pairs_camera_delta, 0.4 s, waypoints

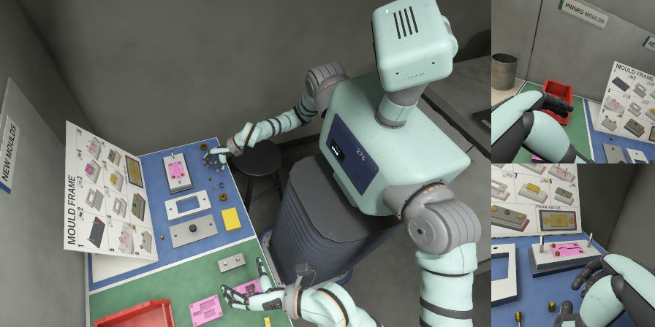R -125 24 1016, -28 90 34, -90 -37 22, 9, tips 14 24 91, 15 55 92, 6 36 62. L -7 257 622, -51 -36 78, 79 -55 26, 81, tips 13 10 103, 18 -89 104, 3 -89 105. Base. Camera 1682, 4 -59 -81

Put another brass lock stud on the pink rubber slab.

R: position x=-10 y=+34 z=+14 grip=+1 thumb thumb_x=+0 thumb_y=+0 thumb_z=-1 index index_x=+0 index_y=-1 index_z=+0 middle middle_x=+0 middle_y=+0 middle_z=+0 | L: position x=+0 y=+0 z=+0 rotation rx=+0.1 ry=+0.0 rz=+0.0 | base forward=+0 left=+0 turn_left=+0.0
